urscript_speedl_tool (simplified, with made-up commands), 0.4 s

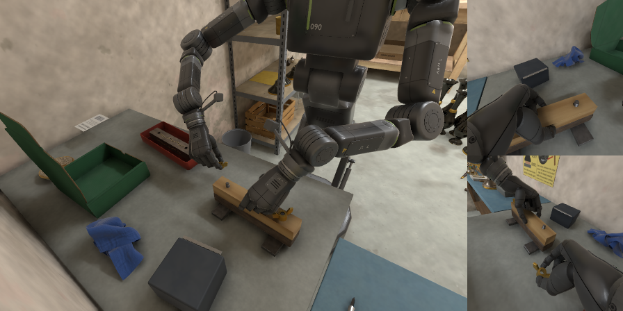R -83 498 548, 42 91 -4, -10 0 -100, 8, tips 15 28 124, 16 58 126, 6 44 67, -10 40 59, -21 39 54. L 1 482 382, -39 87 31, 63 0 78, 24, tips 15 -18 124, 15 -69 125, 7 -44 66, -10 -40 58, -21 -40 53. Base. Camera 1354, -5 65 76, 100 8 0

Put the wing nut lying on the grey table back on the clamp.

right: speedl(in_tool([0.031, 0.141, -0.072, -0.29, 0.00, 0.63]), a=5)
right: rq_move(255)
right: set_thumb([0.003, 0.015, -0.005])
right: set_index([0.003, -0.015, -0.009])
right: set_middle([0.000, 0.000, -0.004])
right: set_ring([-0.002, 0.003, -0.005])
right: set_little([-0.001, 0.003, -0.003])
left: speedl(in_tool([-0.002, -0.001, 0.003, 0.00, 0.00, 0.00]), a=5)
left: rq_move(232)
left: set_thumb([0.000, 0.000, 0.000])
left: set_index([0.000, 0.000, 0.000])
left: set_middle([0.000, -0.001, -0.006])
left: set_ring([-0.001, -0.002, -0.003])
left: set_little([0.000, 0.000, -0.002])
set_base([0.000, 0.000, 0.000])
